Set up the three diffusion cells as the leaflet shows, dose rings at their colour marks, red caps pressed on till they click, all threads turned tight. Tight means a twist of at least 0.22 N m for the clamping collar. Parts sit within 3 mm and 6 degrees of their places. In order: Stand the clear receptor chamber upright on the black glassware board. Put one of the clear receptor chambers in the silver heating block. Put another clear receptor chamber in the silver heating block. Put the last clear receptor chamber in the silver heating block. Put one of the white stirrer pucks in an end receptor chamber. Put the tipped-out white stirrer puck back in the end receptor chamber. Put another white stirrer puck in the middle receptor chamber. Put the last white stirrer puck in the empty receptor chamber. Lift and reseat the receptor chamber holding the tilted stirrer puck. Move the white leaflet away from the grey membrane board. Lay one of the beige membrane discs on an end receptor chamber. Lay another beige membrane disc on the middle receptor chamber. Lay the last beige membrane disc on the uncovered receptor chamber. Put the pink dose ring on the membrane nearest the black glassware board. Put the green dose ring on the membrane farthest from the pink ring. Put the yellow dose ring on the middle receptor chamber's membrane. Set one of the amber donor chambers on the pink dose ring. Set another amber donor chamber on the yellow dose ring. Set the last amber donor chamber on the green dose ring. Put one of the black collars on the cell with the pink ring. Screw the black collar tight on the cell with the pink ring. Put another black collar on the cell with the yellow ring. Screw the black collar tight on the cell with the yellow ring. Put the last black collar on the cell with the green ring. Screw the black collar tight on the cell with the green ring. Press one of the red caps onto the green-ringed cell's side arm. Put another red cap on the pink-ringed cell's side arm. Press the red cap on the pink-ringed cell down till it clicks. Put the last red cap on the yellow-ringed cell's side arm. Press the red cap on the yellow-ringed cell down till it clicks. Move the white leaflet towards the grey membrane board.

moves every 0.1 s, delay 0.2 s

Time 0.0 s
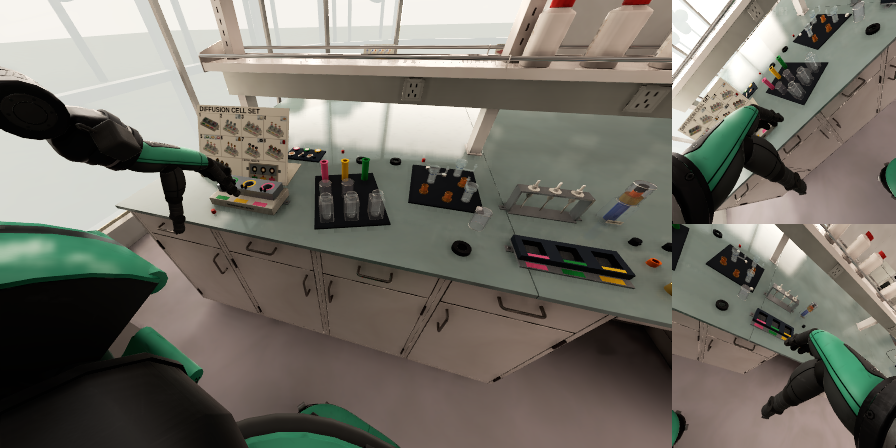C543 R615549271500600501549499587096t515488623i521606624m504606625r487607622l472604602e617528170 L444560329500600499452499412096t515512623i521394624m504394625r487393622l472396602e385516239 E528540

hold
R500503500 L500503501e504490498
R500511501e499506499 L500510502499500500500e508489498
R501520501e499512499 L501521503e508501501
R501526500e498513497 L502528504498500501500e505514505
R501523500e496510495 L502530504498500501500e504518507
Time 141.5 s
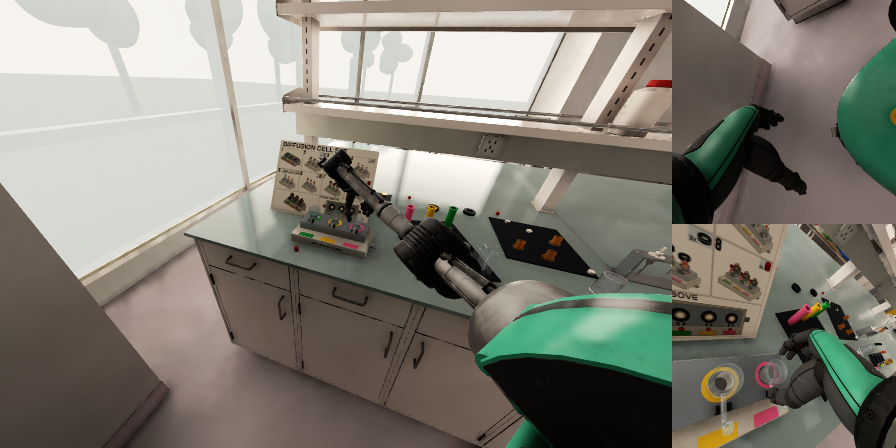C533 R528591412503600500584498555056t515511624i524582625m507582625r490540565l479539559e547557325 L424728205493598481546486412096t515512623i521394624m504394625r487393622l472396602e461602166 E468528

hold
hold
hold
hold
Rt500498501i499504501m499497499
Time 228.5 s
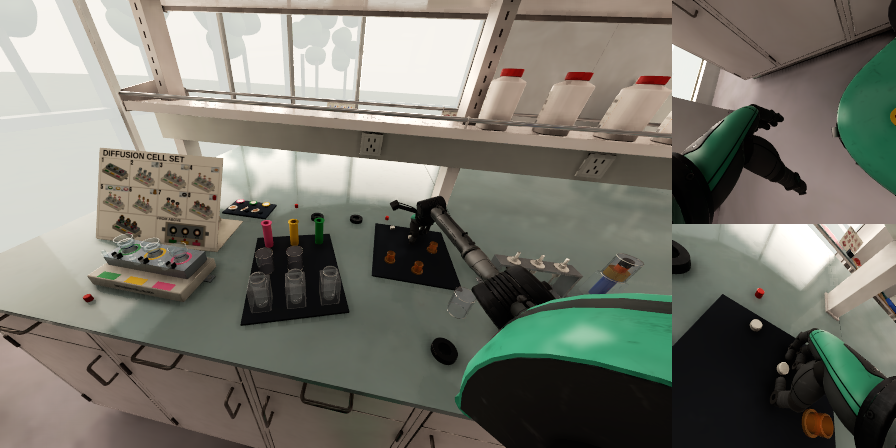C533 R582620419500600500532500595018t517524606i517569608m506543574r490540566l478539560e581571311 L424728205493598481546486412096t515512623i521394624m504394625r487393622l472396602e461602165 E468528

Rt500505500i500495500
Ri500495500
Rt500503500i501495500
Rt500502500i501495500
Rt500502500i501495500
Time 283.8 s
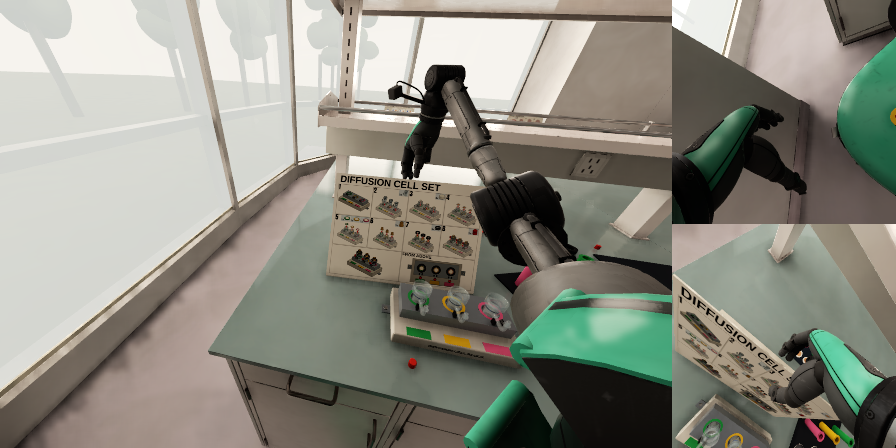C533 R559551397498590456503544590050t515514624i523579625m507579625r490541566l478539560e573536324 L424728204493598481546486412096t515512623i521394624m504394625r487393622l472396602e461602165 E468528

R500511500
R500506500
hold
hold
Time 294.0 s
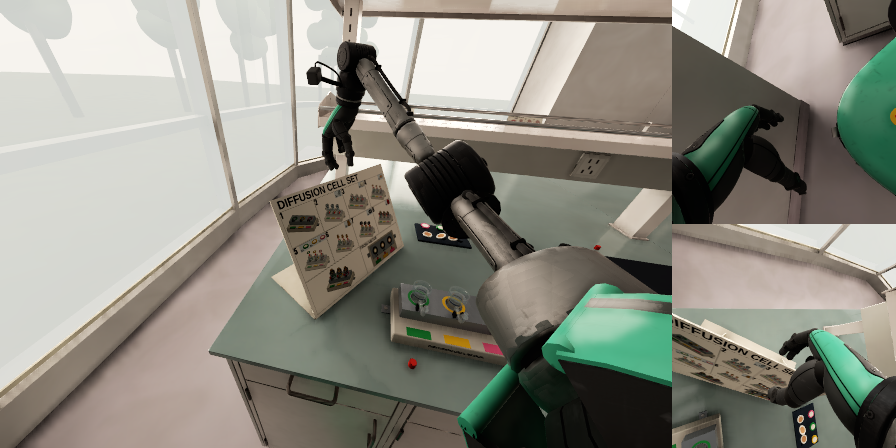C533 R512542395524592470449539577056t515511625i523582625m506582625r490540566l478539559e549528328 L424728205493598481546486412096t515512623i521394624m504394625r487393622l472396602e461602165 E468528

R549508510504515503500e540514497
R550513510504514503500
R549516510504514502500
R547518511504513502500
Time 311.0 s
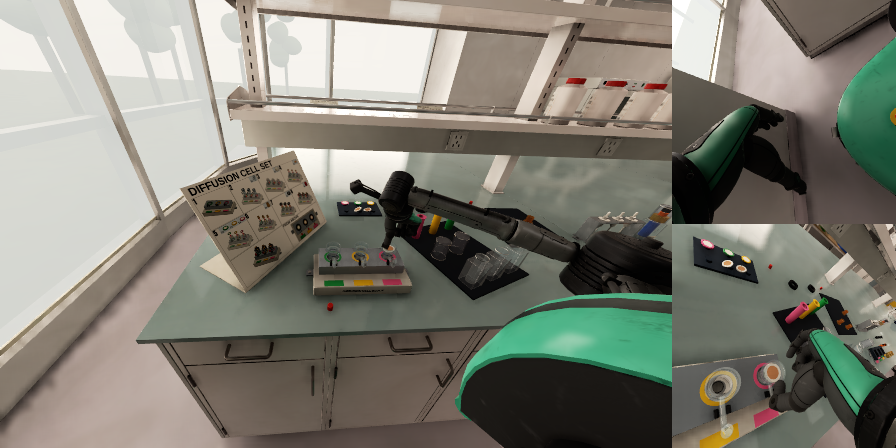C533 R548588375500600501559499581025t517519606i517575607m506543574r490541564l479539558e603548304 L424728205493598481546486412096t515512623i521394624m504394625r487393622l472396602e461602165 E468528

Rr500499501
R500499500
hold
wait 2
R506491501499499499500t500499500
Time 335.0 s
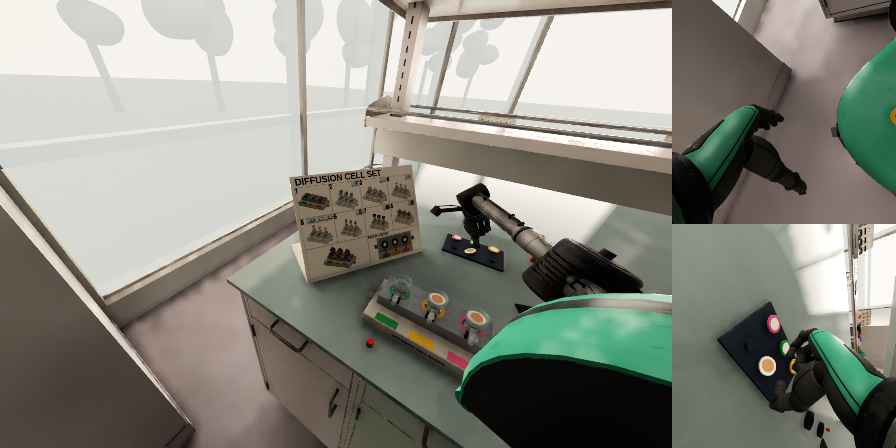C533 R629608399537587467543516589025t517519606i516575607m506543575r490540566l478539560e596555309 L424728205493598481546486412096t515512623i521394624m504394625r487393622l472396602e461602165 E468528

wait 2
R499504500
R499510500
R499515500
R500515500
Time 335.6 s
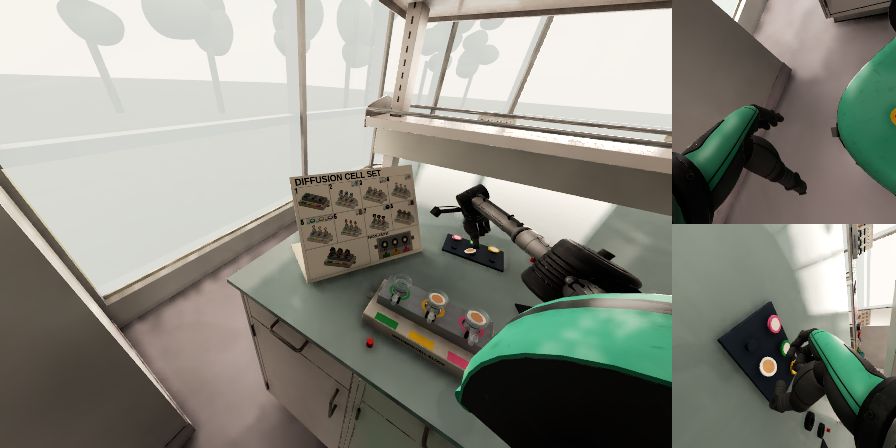C533 R629610399537587467543515589025t517519606i516575607m506543575r490540566l478539560e595556309 L424728205493598481546486412096t515512623i521394624m504394625r487393622l472396602e461602166 E468528

R500513500
R500509499
R499506499
R500503500
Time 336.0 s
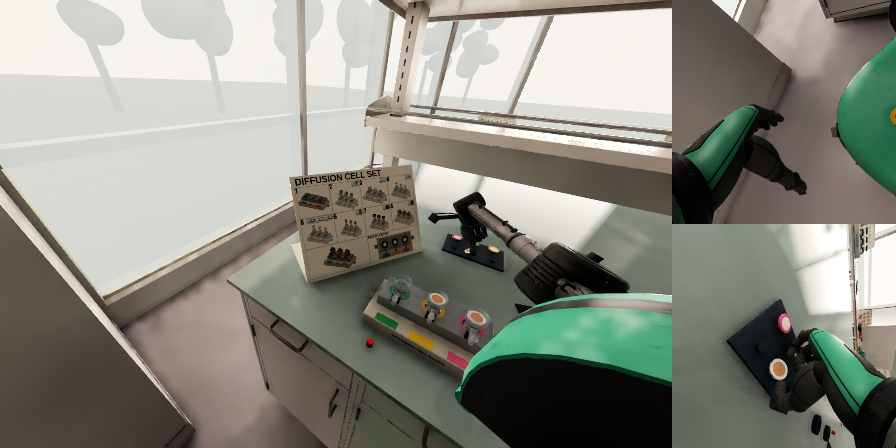C533 R629616399537587467543515589025t517519606i516575607m506543575r490540566l478539560e594558309 L424728205493598481546486412096t515512623i521394624m504394625r487393622l472396602e461602165 E468528

hold
hold
R500500500
hold
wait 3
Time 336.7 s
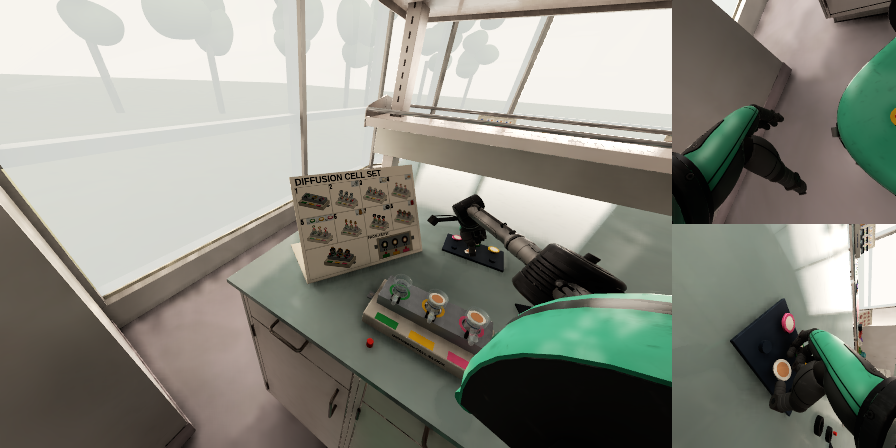C533 R629617399537587467543515589025t517519606i516575607m506543575r490540566l478539560e593558309 L424728205493598481546486412096t515512623i521394624m504394625r487393622l472396602e461602165 E468528

Rt500504500i500495500
hold
Ri500495500
Ri500495500
Ri500495500
Rt501503500i501495500
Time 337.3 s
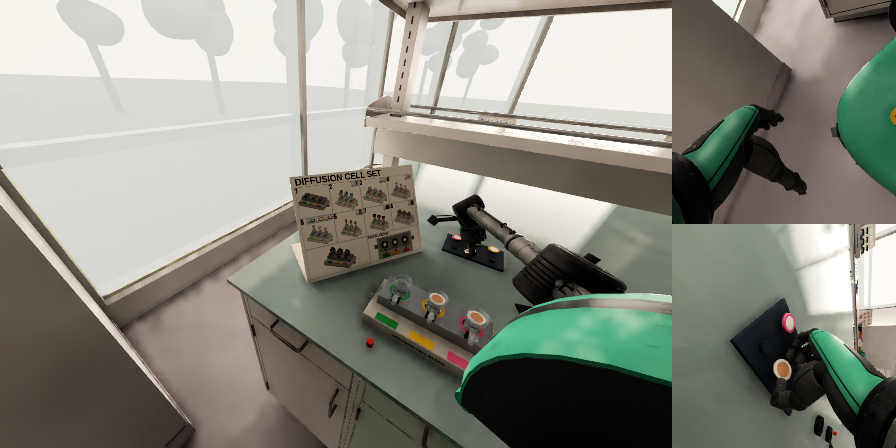C533 R629617399537587467543515589018t516523606i517568608m506543575r490540566l478539560e593558309 L424728205493598481546486412096t515512623i521394624m504394625r487393622l472396602e461602165 E468528

Rt501502500i500499500
Rt500502500i500498499m500500499r500500499l501500499
Rt500502499i501496498m500500497r500500497l501500497
hold
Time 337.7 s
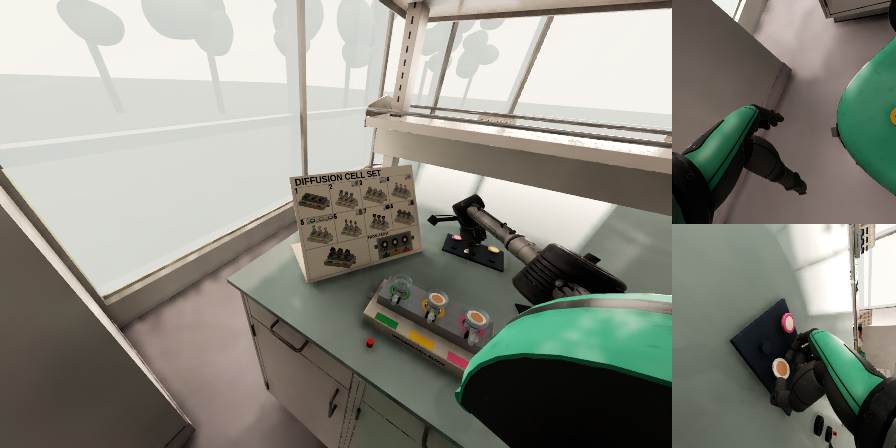C533 R629617399537587467543515589016t517524607i517567608m506543574r490540566l478539559e593558310 L424728205493598481546486412096t515512623i521394624m504394625r487393622l472396602e461602166 E468528

R500497500t500503499i501494498m500500497r500500497l500500497
R500492500m500500497r500500497
R500489500500497500500m500500497l500501498
R500490500501493501500t500504498m500500497r500501497l501501498
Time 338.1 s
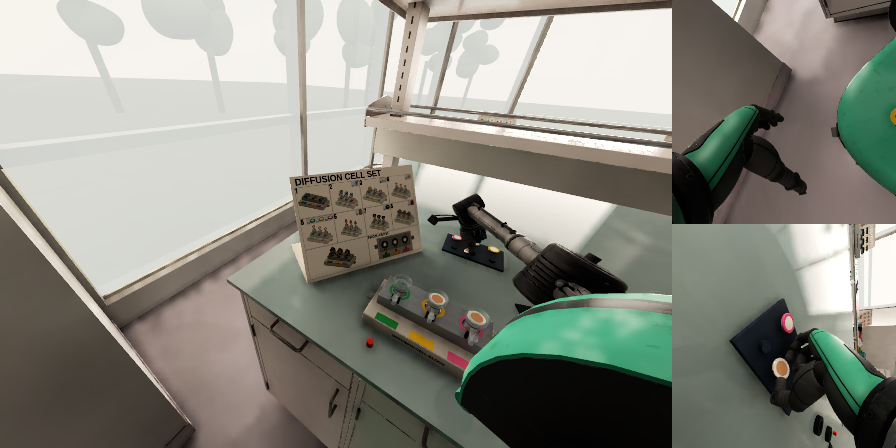C533 R629616399537587467543515589016t517524607i517567608m506543571r490540562l479540556e594558309 L424728205493598481546486412096t515512623i521394624m504394625r487393622l472396602e461602165 E468528

R499490501502488502500m500500497l501501498
R499488504502483503500m500500497r500501498l500501498
R498484508502480503500
R497481511502480503500t499503498m500501498r500501499
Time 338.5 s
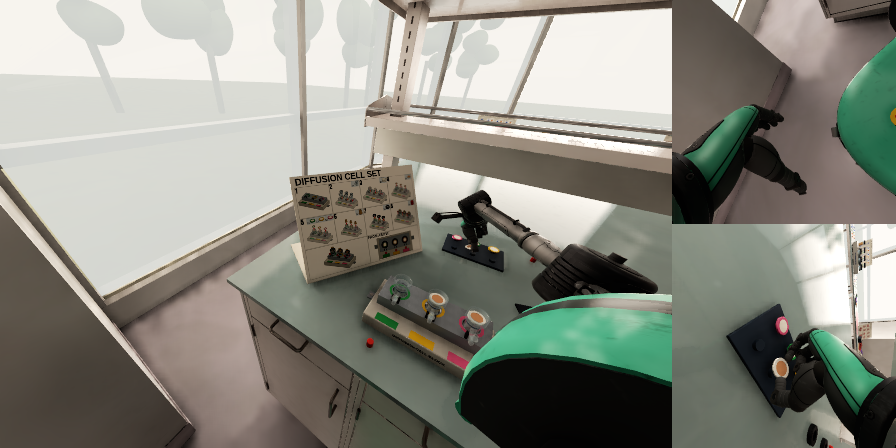C533 R628612400540588474531514594016t517524607i517567608m506543567r490541559l479541553e598556306 L424728205493598481546486412096t515512623i521394624m504394625r487393622l472396602e461602165 E468528

R496479512501480504500
R496478513501480504500
R495477513501480504500
R493476513501480504500
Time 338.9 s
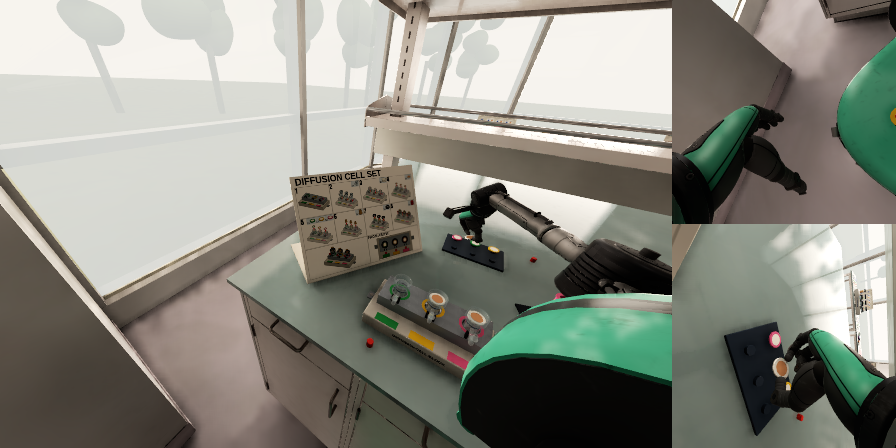C533 R627604405541590487502513599016t517525607i517567609m506544564r490542558l478541553e603551304 L424728205493598481546486412096t515512623i521394624m504394625r487393622l472396602e461602165 E468528

R491475512501480504500
R489475511500480504500
R488476508500479504500
R486477506500479503500
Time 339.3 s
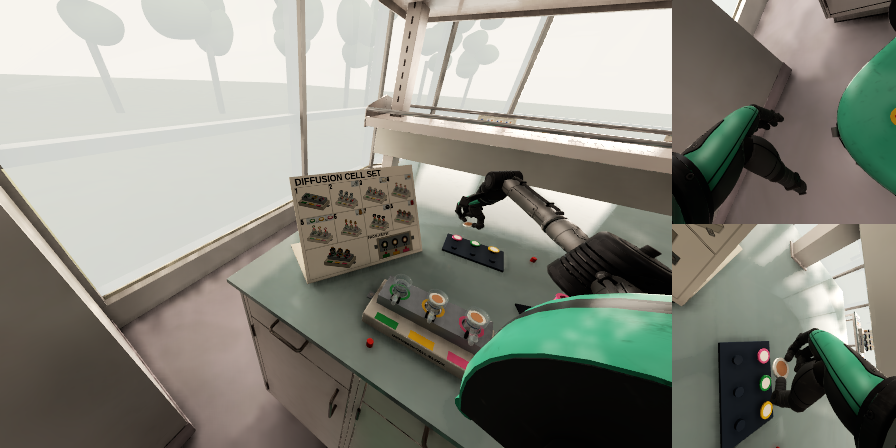C533 R624594411538593500473511596016t517525607i517567609m506544564r490542558l478541553e601550306 L424728205493598481546486412096t515512623i521394624m504394625r487393622l472396602e461602165 E468528

R485478503499480503500
R483478501499480503500
R481480497499480503500
R479482493498480503500
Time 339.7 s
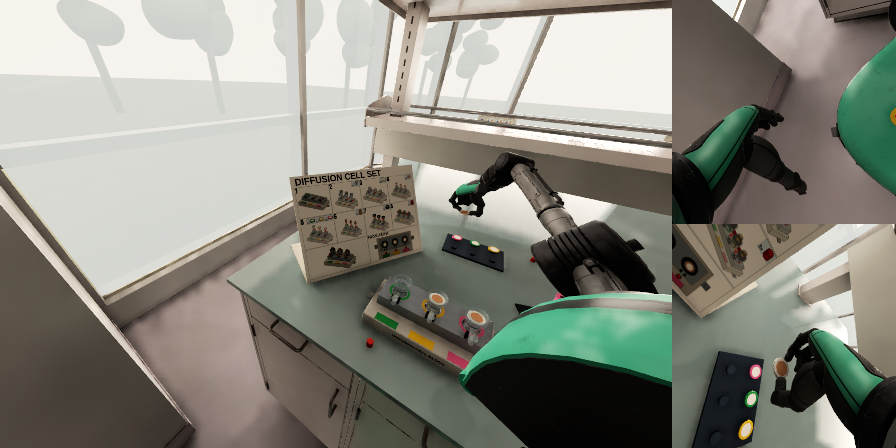C533 R618585413532594509446510583016t517525607i517567609m506544564r490542558l478541553e596548310 L424728205493598481546486412096t515512623i521394624m504394625r487393622l472396602e461602165 E468528

R477484489498480504500
R476486486498480504500
R475488482497480503500
R473490479497480503500
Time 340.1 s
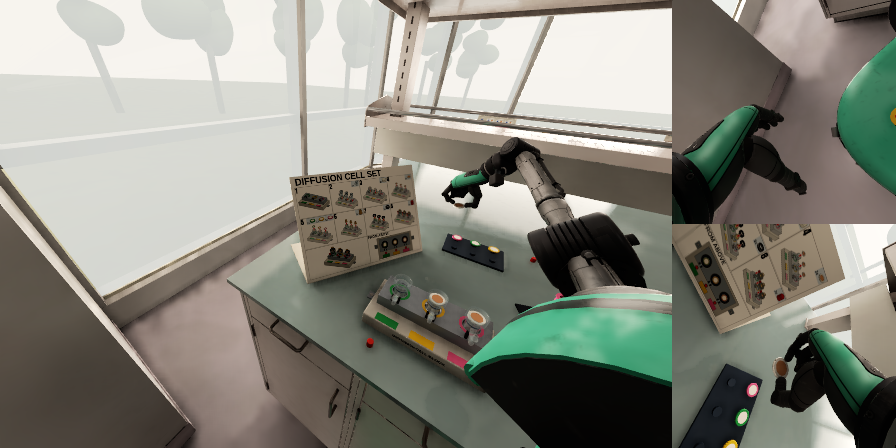C533 R607577410522596516421508561016t517525607i517567609m506544564r490542558l478541553e595546312 L424728205493598481546486412096t515512623i521394624m504394625r487393622l472396602e461602165 E468528

R472492475497480503500e513502489
R471495471496480503500e516501486
R470497467496480503500
R469500464495480503500
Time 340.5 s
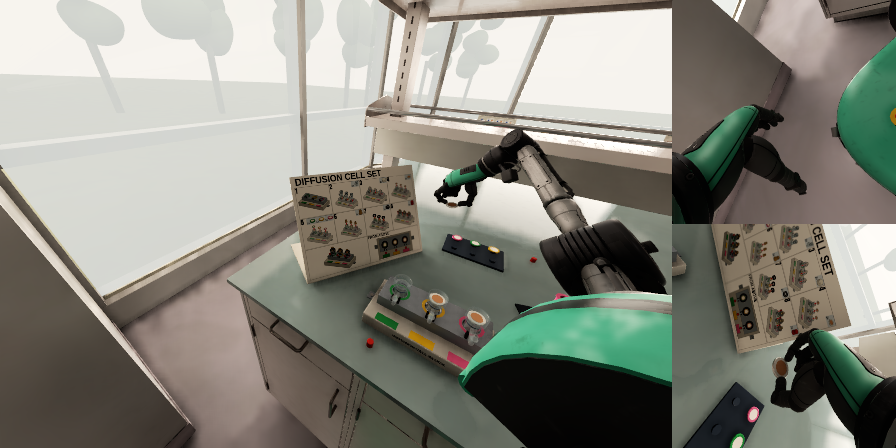C533 R595574400514597518407507536016t517525607i517567609m506544564r490542558l478541553e600546308 L424728205493598481546486412096t515512623i521394624m504394625r487393622l472396602e461602166 E468528

R467501462495480502500e515502483
R466504460495480502500e511510485
R467506458496480502500
R468507456495480502500
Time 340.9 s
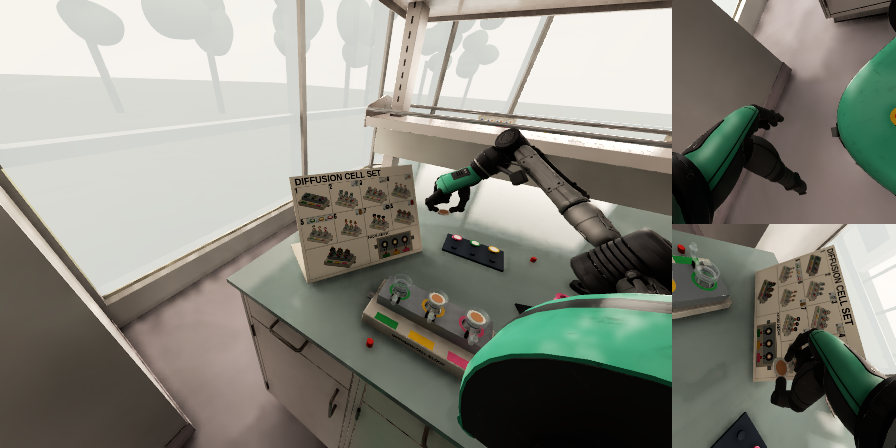C533 R581574386507598516400506507016t517525607i517567609m506544564r490542558l478541553e606548301 L424728205493598481546486412096t515512623i521394624m504394625r487393622l472396602e461602165 E468528

R468508456495480501500
R468510456495480501500
R469512457495480500500e502513490
R470513458495479500500e507501489
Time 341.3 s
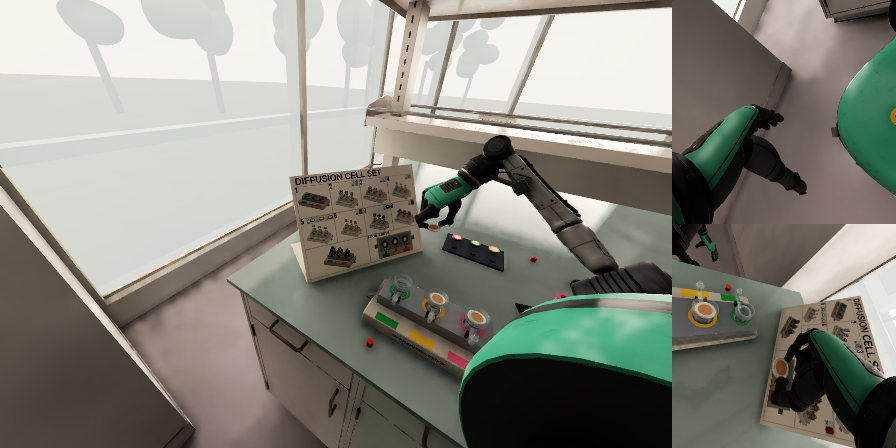C533 R568577368502599513402504478016t517525607i517567609m506544564r490542558l478541553e606558296 L424728205493598481546486412096t515512623i521394624m504394625r487393622l472396602e461602165 E468528

R472513460495480500500e506497493
R473514463495480500500e505494496
R476514468495480499500e504488501
R479515472495480499500e503485504
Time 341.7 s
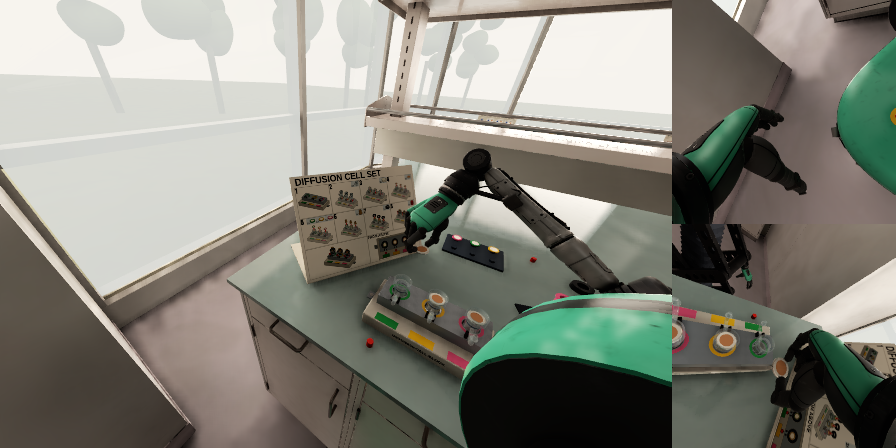C533 R556583352499600507413503451016t517525607i517567609m506544564r490542558l478541553e608559293 L424728205493598481546486412096t515512623i521394624m504394625r487393622l472396602e461602166 E468528

R483513479495482499500e500486507
R488510486496486499500e499487507
R493506493498491500500e499488506
R497504496499495500500e500492503
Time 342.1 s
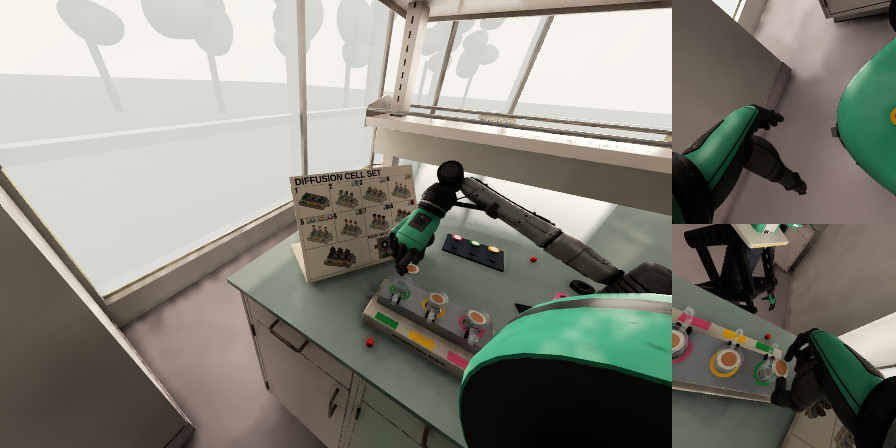C533 R549587343500600501428501430016t517525607i517567609m506544564r490542558l478541553e609553295 L424728205493598481546486412096t515512623i521394624m504394625r487393622l472396602e461602165 E468528

R499501499e500495502
R499500500500499500500e500498501
hold
hold
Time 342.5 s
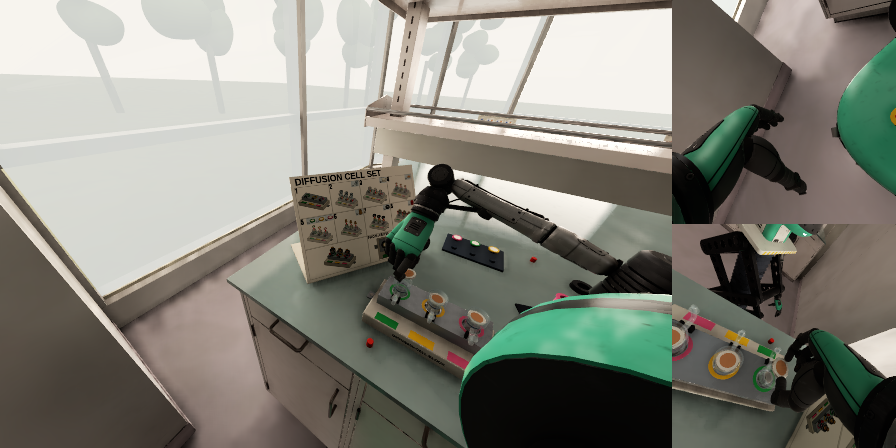C533 R548588342500600500432501427016t517525607i517567609m506544564r490542558l478541553e609550296 L424728205493598481546486412096t515512623i521394624m504394625r487393622l472396602e461602165 E468528

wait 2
R500500500501500503500
R500500502502500506500
R500499503503500509500
R501499503504500510500
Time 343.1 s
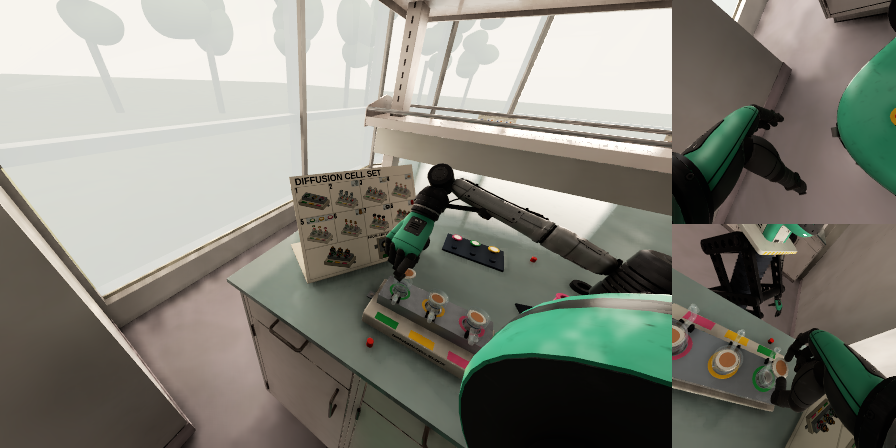C533 R548588342499600501432500427016t517525607i517567609m506544564r490542558l478541553e609551296 L424728205493598481546486412096t515512623i521394624m504394625r487393622l472396602e461602165 E468528

R501500502504500508500
R500500502503500506500
R499500502501500504500
hold
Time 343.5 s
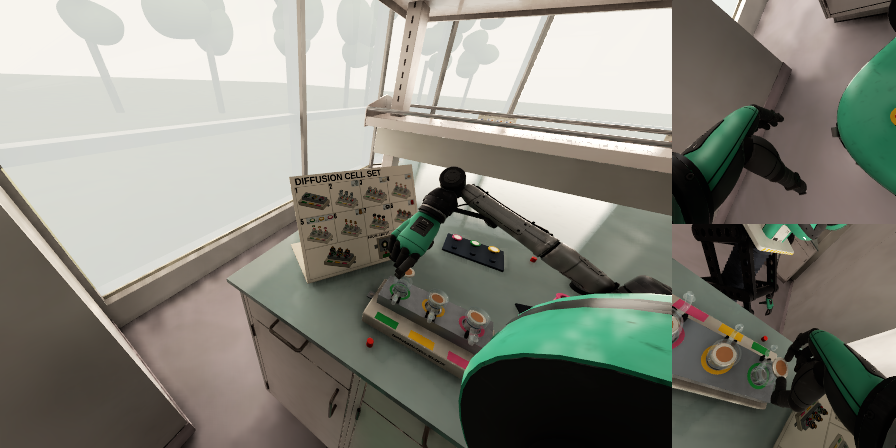C533 R547588343486599506432495426016t517525607i517567609m506544564r490542558l478541553e609559292 L424728205493598481546486412096t515512623i521394624m504394625r487393622l472396602e461602165 E468528

R500499500500500501500
hold
hold
R500500500
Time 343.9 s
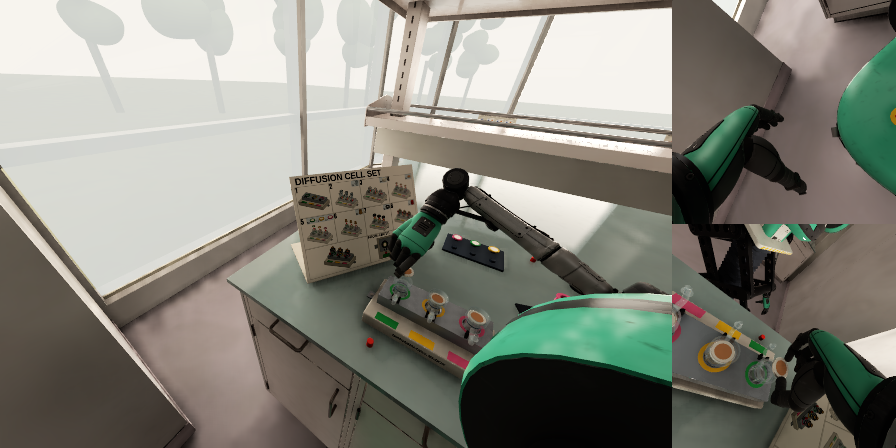C533 R547588344482598507433493426016t517525607i517567609m506544564r490542558l478541553e609561291 L424728205493598481546486412096t515512623i521394624m504394625r487393622l472396602e461602165 E468528

hold
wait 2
R500506500501500500500
R499513500502500500500
R499515500
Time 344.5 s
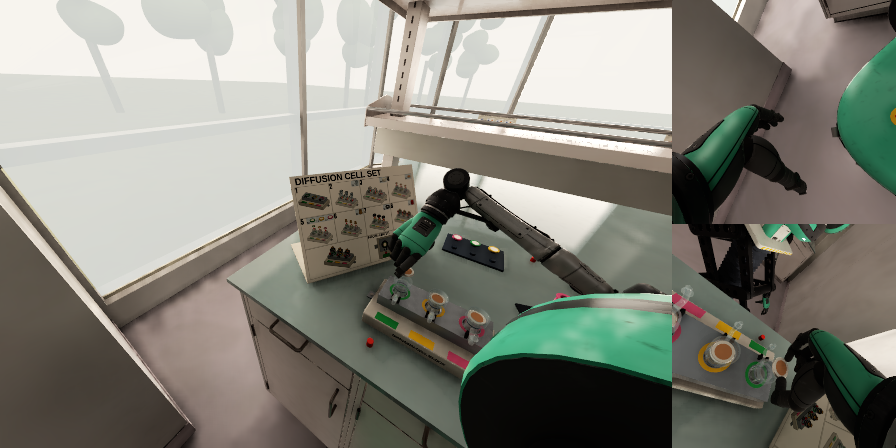C533 R547589344482598508433494426016t517525607i517567609m506544564r490542558l478541553e608561291 L424728205493598481546486412096t515512623i521394624m504394625r487393622l472396602e461602165 E468528

R500512500
R500508500
R500505500
hold
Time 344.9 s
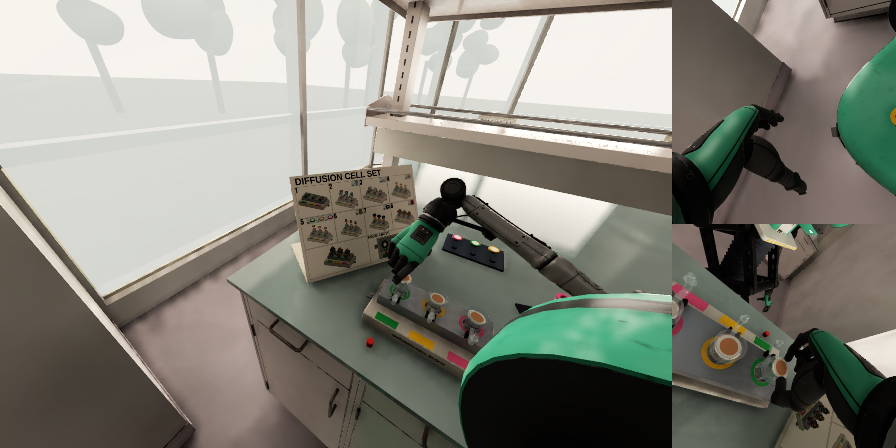C533 R547594344482598509433494426016t517525607i517567609m506544564r490542558l478541553e608563290 L424728205493598481546486412096t515512623i521394624m504394625r487393622l472396602e461602165 E468528

hold
hold
Rt499501499i501497498
Rt501500500i500499500
Rt500499500i500501500
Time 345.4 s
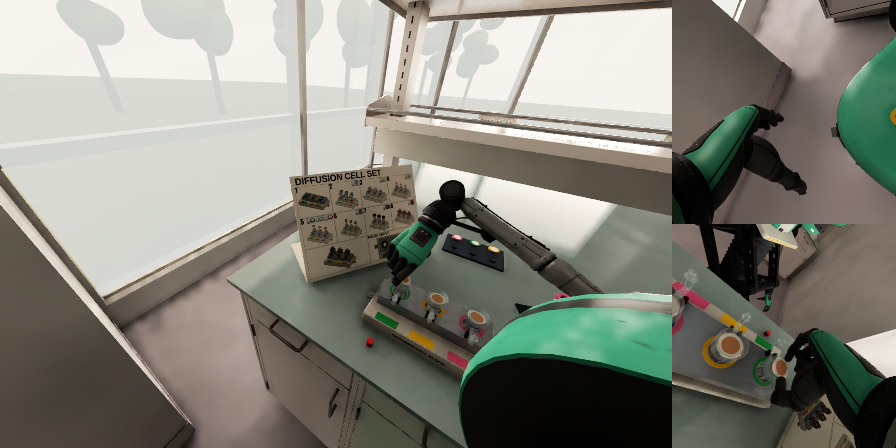C533 R547595344482598509433494426016t517525607i517567609m506544564r490542558l478541553e608564290 L424728205493598481546486412096t515512623i521394624m504394625r487393622l472396602e461602165 E468528

Rt500498500i500502500
Rt499497500i499503500
Rt499494500i499507500m500499504r500500502l500498502
Rt499496499i499506499m500500506l500498503
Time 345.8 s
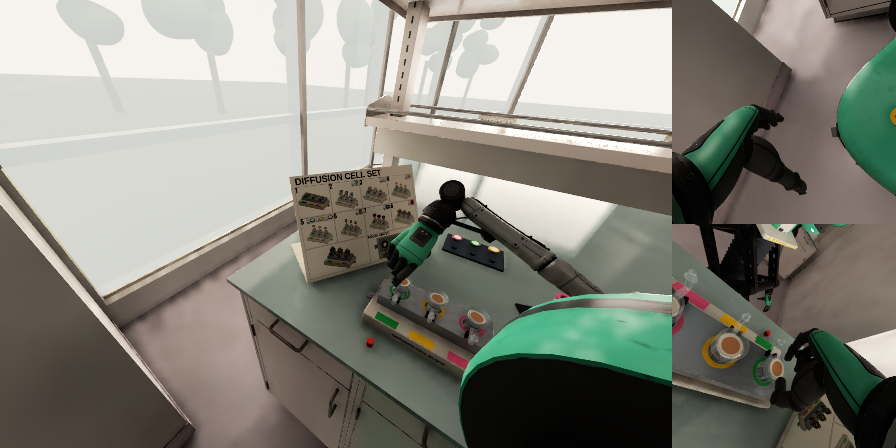C533 R547595344482598509433494426018t517523607i517569608m506544564r490542558l478541553e608564290 L424728205493598481546486412096t515512623i521394624m504394625r487393622l472396602e461602165 E468528

Rt500498500m500500506r500499506l500499502
Rm500500505l500500502
Rm500500504r500499505
R500496500r500500502l501500502
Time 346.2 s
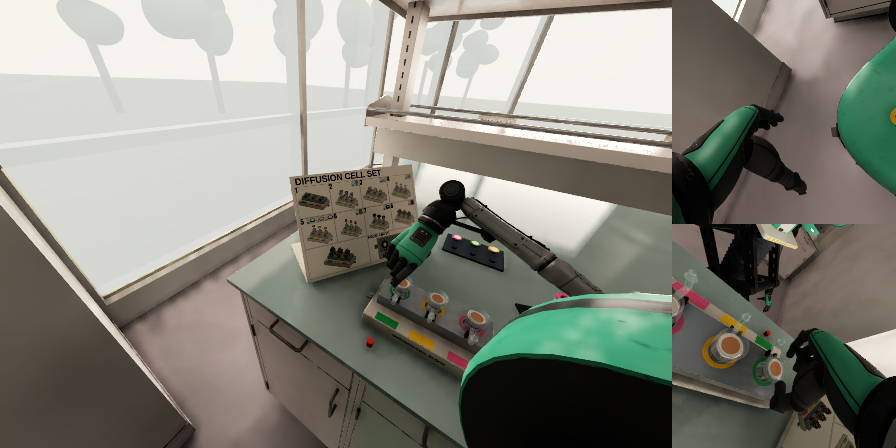C533 R547595344482598509433494426026t516519607i516575608m506544572r490541563l478540555e608564290 L424728205493598481546486412096t515512623i521394624m504394625r487393622l472396602e461602165 E468528

R500490500r500500501
R500484500l500500502
R500481500l500500502
R500484500
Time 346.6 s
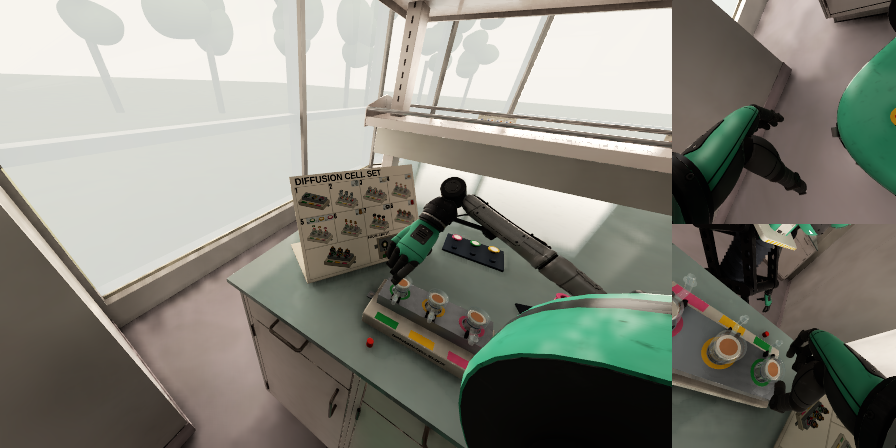C533 R547592344482598509433494426026t516519607i516575608m506544574r490540566l479540557e608563290 L424728205493598481546486412096t515512623i521394624m504394625r487393622l472396602e461602165 E468528

R500491500
R500497500
R500499500
hold
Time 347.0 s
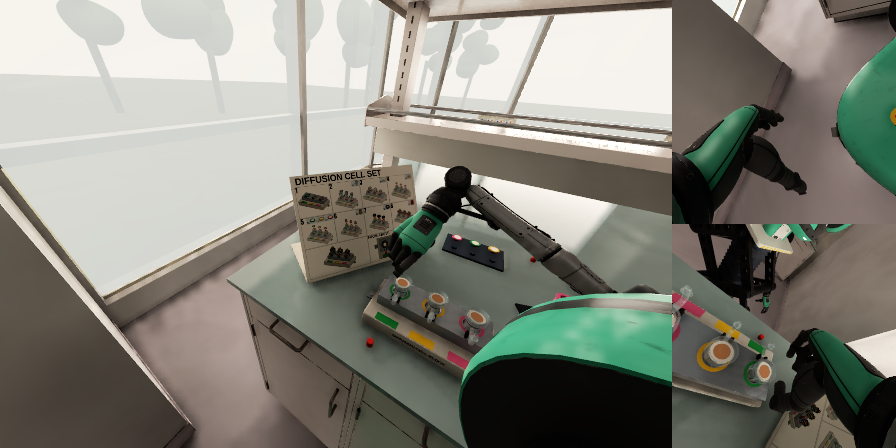C533 R547587344482598509433494426026t516519607i516575608m506544574r490540566l478540559e608561291 L424728205493598481546486412096t515512623i521394624m504394625r487393622l472396602e461602165 E468528

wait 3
R499495500500505500500
R498490499499510499500
R495484497499515499500
R493479495499518499500
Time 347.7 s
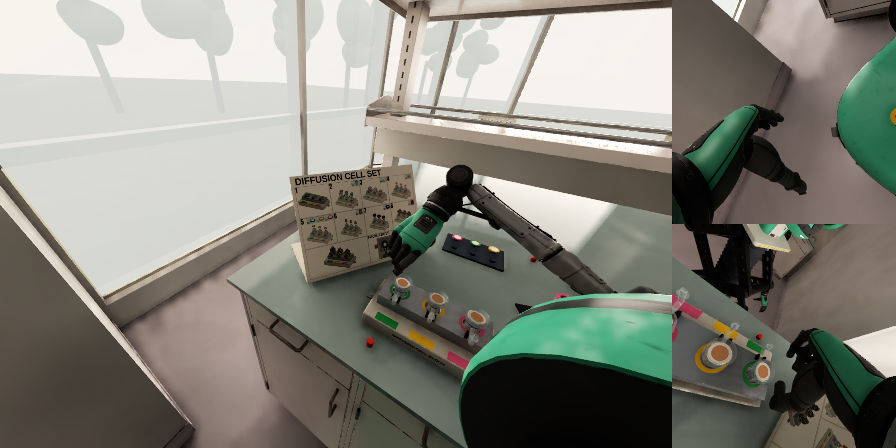C533 R547585344483598510428495431026t516519607i516575608m506544574r490540566l478540559e608562291 L424728205493598481546486412096t515512623i521394624m504394625r487393622l472396602e461602165 E468528

R491475495499520499500
R491473495499520498500e503499496
R491470495498520499500
R491468496498520499500
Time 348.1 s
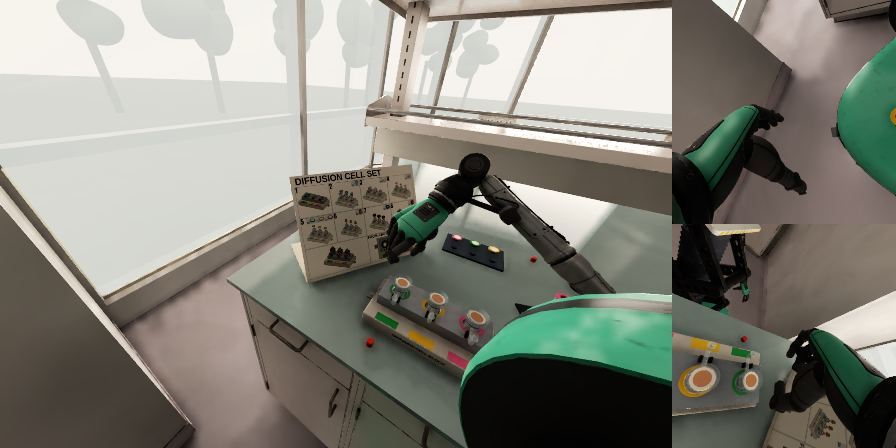C533 R544575342488599512412495453026t516519607i516575608m506544574r490540566l478540559e609564288 L424728205493598481546486412096t515512623i521394624m504394625r487393622l472396602e461602165 E468528

R493465497498520499500
R495463498499520499500
R497461500499520500500
R498461501498520500500
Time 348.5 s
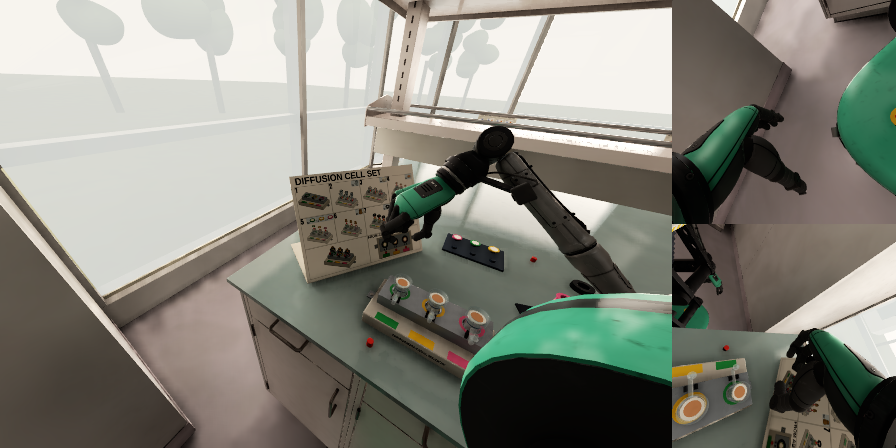C533 R541563341493599513403496477026t516519607i516575608m506544574r490540566l478540559e610562289 L424728205493598481546486412096t515512623i521394624m504394625r487393622l472396602e461602165 E468528

R500462502498520499500
R501464503498520499500
R502467503498520500500
R502471503498519500500
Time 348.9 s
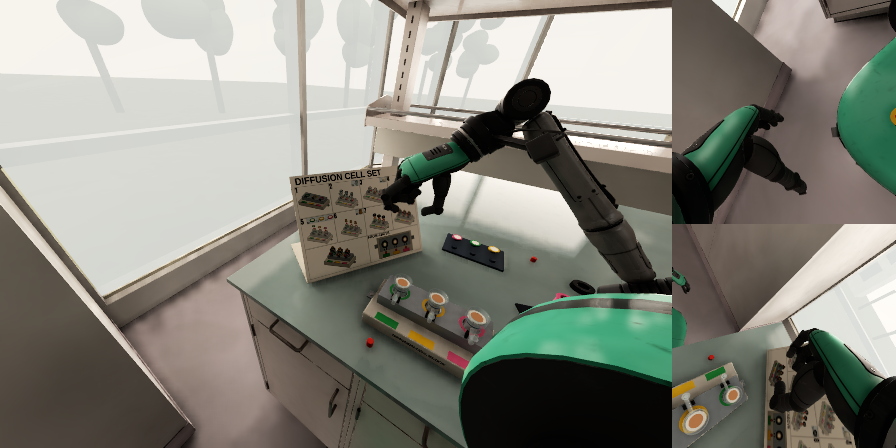C533 R541547341498599512400497506026t516519607i516575608m506544574r490540566l478540559e610555292 L424728205493598481546486412096t515512623i521394624m504394625r487393622l472396602e461602165 E468528

R502478502499516500500
R501486501499512500500
R500494500500506500500
hold
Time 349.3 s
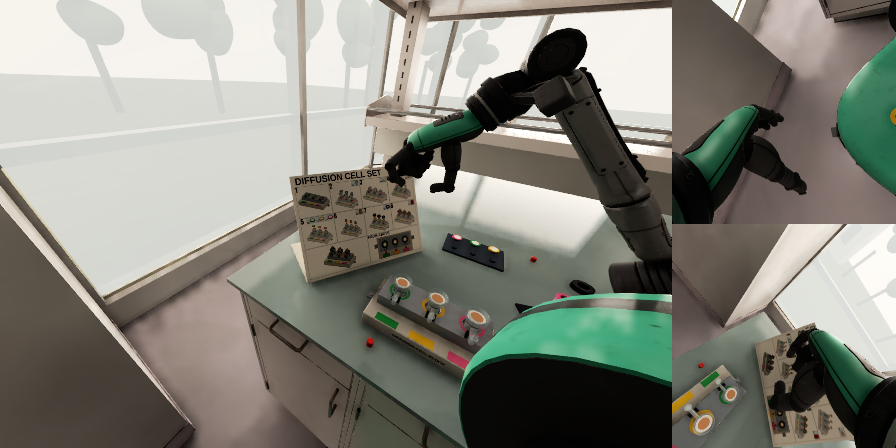C533 R542536342500600510405497532026t516519607i516575608m506544574r490540566l478540559e611547295 L424728205493598481546486412096t515512623i521394624m504394625r487393622l472396602e461602165 E468528

hold
B500500501
B500499511
B501499528
B501498545
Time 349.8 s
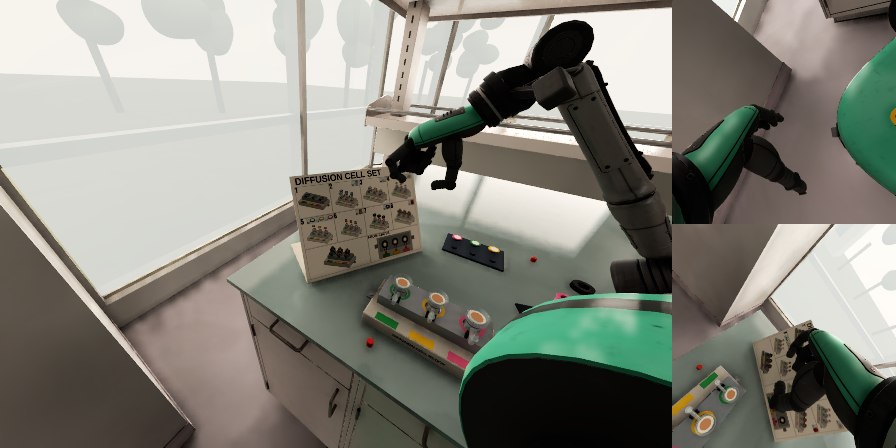C533 R542536342500599510406497534026t516519607i516575608m506544574r490540566l478540559e610547296 L424728205493598481546486412096t515512623i521394624m504394625r487393622l472396602e462602165 E468528

B501498554
B501498554
B501498544
B501499526
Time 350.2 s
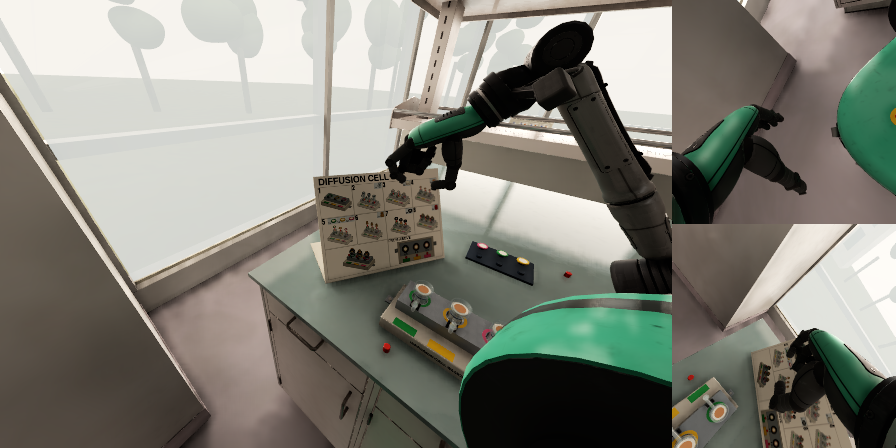C533 R542536342501599510406497534026t516519607i516575608m506544574r490540566l478540559e611547295 L424728204493598481546486412096t515512623i521394624m504394625r487393622l472396602e461602165 E468528

B501499515
B501499521
B500497536
B501497542
